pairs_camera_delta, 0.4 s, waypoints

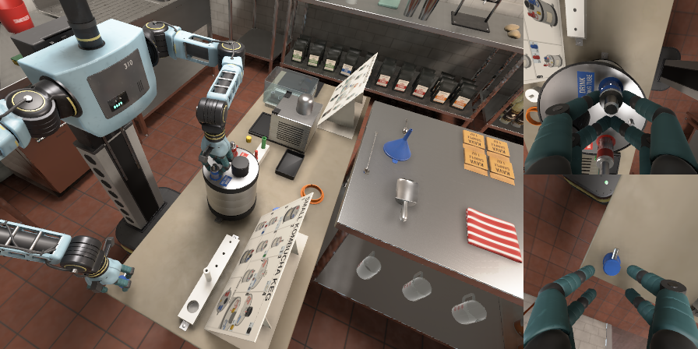R -436 323 786, -7 62 78, 100 -1 9, 42, tips 19 -29 131, 19 29 131, -19 29 131, -19 -29 131. L -145 -29 868, -7 63 78, -94 -31 16, 21, tips 19 19 130, 19 -18 131, -19 -5 126, -19 5 126. Base. Camera 1682, 7 -63 -78

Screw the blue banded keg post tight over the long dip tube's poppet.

R: position x=+0 y=+0 z=+0 grip=+1 thumb thumb_x=+0 thumb_y=+0 thumb_z=+0 index index_x=+0 index_y=+0 index_z=+0 middle middle_x=+0 middle_y=+0 middle_z=+0 ring ring_x=+0 ring_y=+0 ring_z=+0 | L: position x=+6 y=+3 z=-2 rotation rx=-1.4 ry=+14.8 rz=+18.3 grip=-15 thumb thumb_x=+0 thumb_y=-28 thumb_z=-14 index index_x=+0 index_y=+41 index_z=-26 middle middle_x=+0 middle_y=+25 middle_z=-17 ring ring_x=+0 ring_y=-24 ring_z=-18 | base forward=+0 left=+0 turn_left=+0.0
